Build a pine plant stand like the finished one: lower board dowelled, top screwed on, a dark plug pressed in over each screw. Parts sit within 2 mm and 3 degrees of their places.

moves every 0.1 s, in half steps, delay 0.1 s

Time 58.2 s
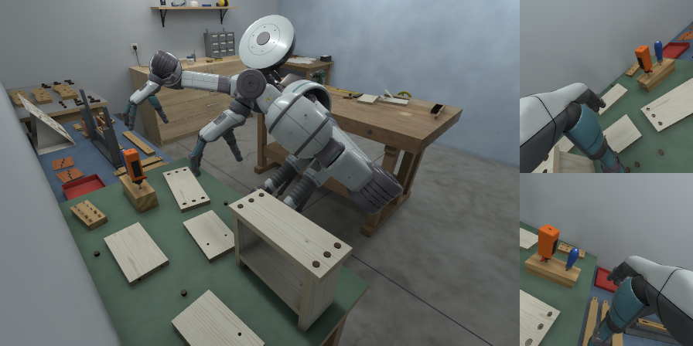C532 R380602517500600499414500449119t521486652i530630654m506630655e377583637 L467601430500600501586499551120t522514652i530370654m506370654e580607407

hold
R500494500e499508494 L500496500
R500484500e497520486 L501484502e498488501
R501470502e498520480 L501468502e497476502
R501456502e502510478 L500454500e497464502
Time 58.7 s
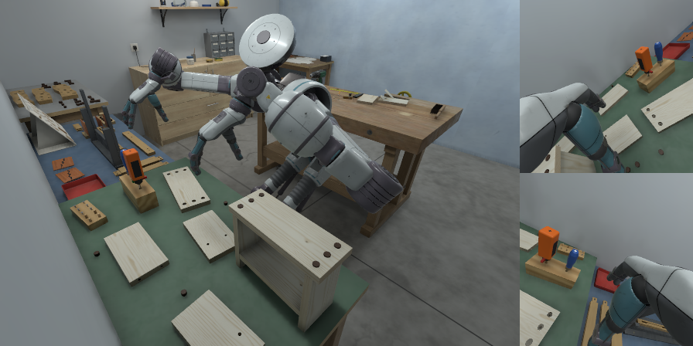C532 R380599517500600499414500449119t521486652i530630654m506630655e377586635 L467598430500600501586499551120t522514652i530370654m506370654e579605407

R501444502e502498476 L500446500e494458501
R500438500e503492473 L503438501498500501500e488458500
R500442500e503486477 L500442500e488460500
R499448498e504482482 L499448498e491460500
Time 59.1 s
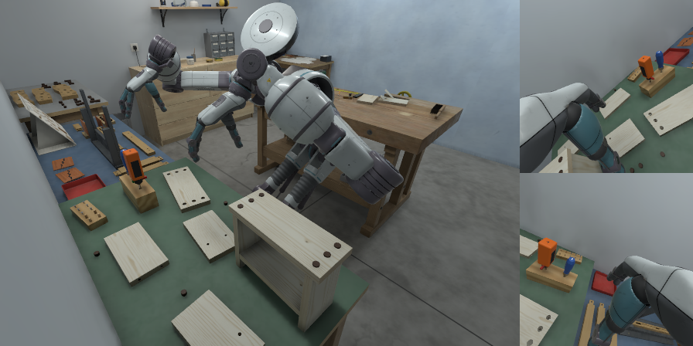C532 R380586517500600499414500449119t521486652i530630654m506630655e378585630 L467586430500600500586500551120t522514652i530370654m506370654e577596407

R500456500e504480486 L499454498e494460501
R500458500498500501500e505480488 L500456500e497462502
R500460500e506480490 L501460502e499462503
R500458500e506480487 L500460500e499462503
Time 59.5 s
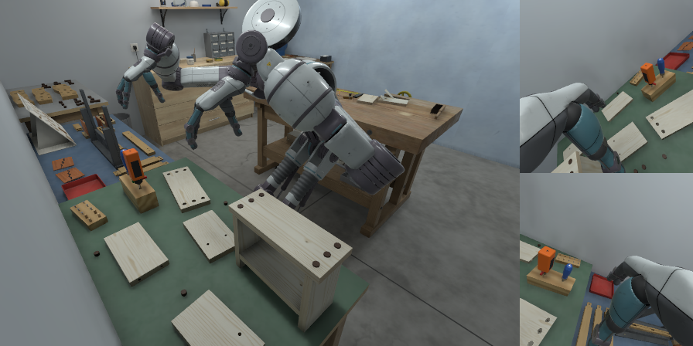C532 R380577517500600499414499449119t521486652i530630654m506630655e379581628 L467577430500600500586500551120t522514652i530370654m506370654e576588407

R500458500e507480484 L500458500e499460503
R500460500e508484482 L499458498e499460503
R499466498502500499500e509488483 L499464498502500499500e504460502
R499480498e509498483 L497478499e507466505
